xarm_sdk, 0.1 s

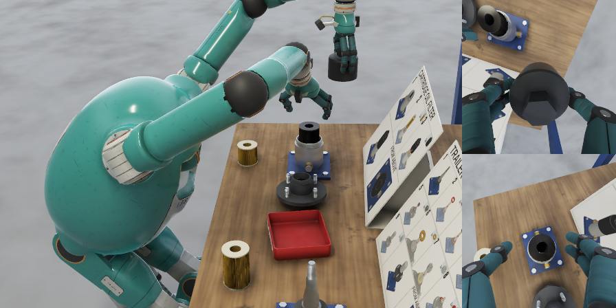R 433 188 178, 5 55 -83, 100 -10 0, 85, tips 0 -52 145, 12 50 147, -12 50 147. L 505 361 258, 0 0 -100, -39 92 0, 76, tips 0 48 145, 12 -44 147, -12 -45 146. Base. Camera 684 -1380 870, -26 85 -46, 96 27 -5
right.set_servo_cartesian([433.1, 187.6, 178.2, -179.9, -33.7, 84.5])
right.set_gripper_position(575)
right.move_thumb(0.0, -51.9, 145.3)
right.move_index(11.5, 50.4, 146.9)
right.move_middle(-11.5, 50.4, 146.9)
left.set_servo_cartesian([504.8, 360.8, 258.1, 179.8, -0.2, -157.2])
left.set_gripper_position(510)
left.move_thumb(0.0, 47.9, 145.4)
left.move_index(11.5, -44.2, 146.7)
left.move_middle(-11.5, -45.4, 146.5)
base.move(0.0, 0.0, 0.0)

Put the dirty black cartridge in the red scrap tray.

right.set_servo_cartesian([433.2, 187.2, 178.0, -179.9, -33.7, 84.5])
right.set_gripper_position(576)
right.move_thumb(0.0, -52.3, 145.5)
right.move_index(11.5, 50.5, 146.8)
right.move_middle(-11.5, 50.5, 146.8)
left.set_servo_cartesian([504.7, 360.2, 258.3, 180.1, 0.2, -157.2])
left.set_gripper_position(407)
left.move_thumb(0.0, 29.2, 144.3)
left.move_index(11.5, -30.0, 145.7)
left.move_middle(-11.5, -30.2, 145.4)
base.move(0.1, 0.0, 0.0)
